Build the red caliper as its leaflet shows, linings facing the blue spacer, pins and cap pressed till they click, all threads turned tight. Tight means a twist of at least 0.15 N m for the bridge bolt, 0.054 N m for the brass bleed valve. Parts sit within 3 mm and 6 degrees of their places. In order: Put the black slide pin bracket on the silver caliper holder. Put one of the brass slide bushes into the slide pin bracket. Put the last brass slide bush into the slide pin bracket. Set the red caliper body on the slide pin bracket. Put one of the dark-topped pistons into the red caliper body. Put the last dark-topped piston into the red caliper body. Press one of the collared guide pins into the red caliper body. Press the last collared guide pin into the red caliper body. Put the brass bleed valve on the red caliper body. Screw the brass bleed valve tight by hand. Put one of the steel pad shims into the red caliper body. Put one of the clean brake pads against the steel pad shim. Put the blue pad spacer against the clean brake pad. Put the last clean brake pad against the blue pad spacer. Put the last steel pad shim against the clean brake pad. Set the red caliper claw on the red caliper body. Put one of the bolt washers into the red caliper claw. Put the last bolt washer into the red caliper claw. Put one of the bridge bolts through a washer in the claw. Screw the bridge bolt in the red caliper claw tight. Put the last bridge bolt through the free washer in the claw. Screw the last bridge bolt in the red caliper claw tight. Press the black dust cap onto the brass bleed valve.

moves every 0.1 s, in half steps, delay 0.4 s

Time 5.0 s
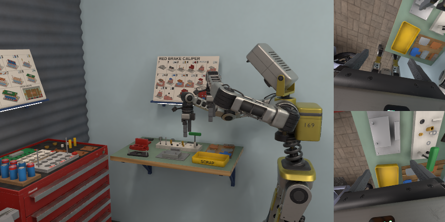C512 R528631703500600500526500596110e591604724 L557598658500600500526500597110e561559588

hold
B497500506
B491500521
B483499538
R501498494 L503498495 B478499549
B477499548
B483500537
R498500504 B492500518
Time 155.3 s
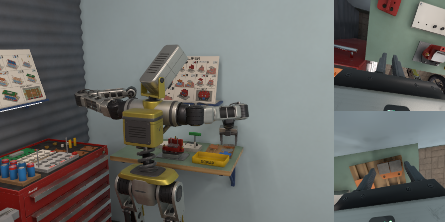C512 R598662748508597525595500469080e595590665 L448625733505599513593500463016e374577718

hold
R499500502498500499460
R500500500498500499460
R500500500500500500460
R500500500500500500490
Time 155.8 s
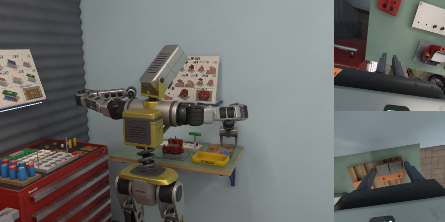C512 R598664748508597525595500469080e595591665 L448625733505599513593500463016e374577718

R500500500500500500490
R500500500500500500490
hold
hold
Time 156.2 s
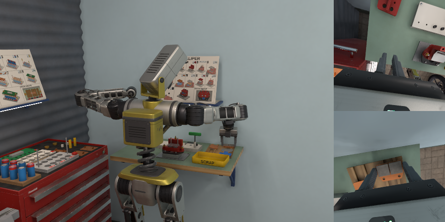C512 R598664749508597524595500469071e595591666 L448625733505599513593500463016e374577718

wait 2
R497488496500502500500e503484495
R493476492503508499500
R479470475508522498500
R465476456512538495500
R453476445513554493500
R447476439510564494500
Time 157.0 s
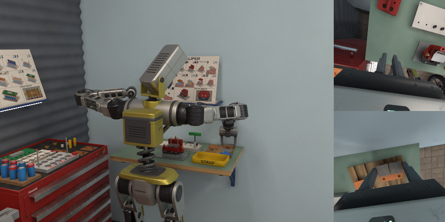C512 R598662748509596525594500467071e595589665 L448625733505599513593500463016e374577718

R440476438506572494500
R439474441503574495500
R436472447502576496500
R435470451501576498500
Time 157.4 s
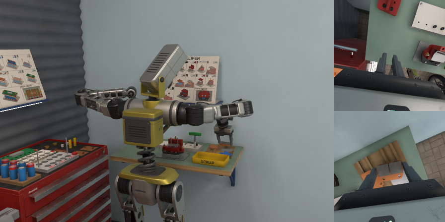C512 R588657737523593527577500436071e600584657 L448625732505599513593500463016e374577718

R433470456500576500500
R431470460499576502500
R429470463498576504500e465490547
R429470468499576506500
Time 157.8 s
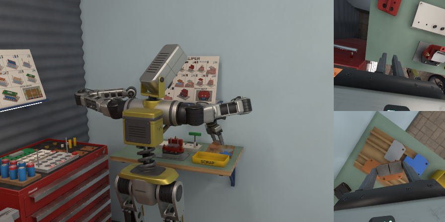C512 R577652727536592515539500408071e598582660 L448625733505599513593500463016e374577718

R428470472499576506500
R425472475501576507500e467482535
R425474479503576506500e471474528
R424474481504574505500
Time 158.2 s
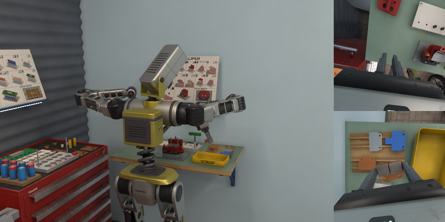C512 R561644718536593492478501403071e590580672 L448625733505599513593500463016e374577718

R422478485504574505500
R423480487504576505500
R421482491505576503500
R420484493505574503500
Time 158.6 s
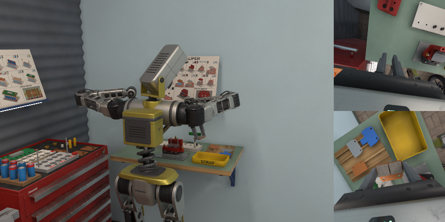C512 R545639713524595477430500429071e585577678 L448625733505599513593500463016e374577718

R418488496506574501500
R417492498504574500500
R421498498503570499500
R430504498502564501500
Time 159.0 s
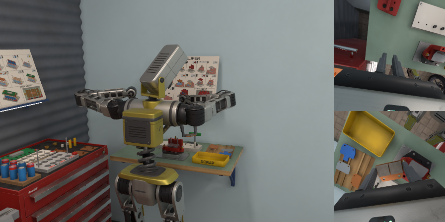C512 R528635711507596472403500476071e580576682 L448625733505599513593500463016e374577718

R448512499502546501500e485498510
R466518500500530500500e489500508
R482512499500514500500
hold
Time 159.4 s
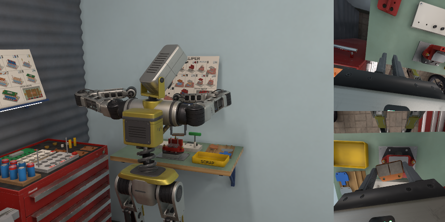C512 R513634711495597474402501521071e576576685 L448625733505599513593500463016e374577718

R500500500
hold
hold
hold
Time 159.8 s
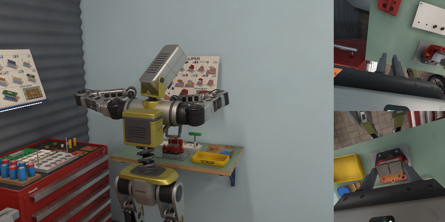C512 R506637711490597476408500539071e573576687 L448625733505599513593500463016e374577718

hold
R500502500
R500504500
R500508500499500502500
R500510500
R500512500
R500512500
R500510500
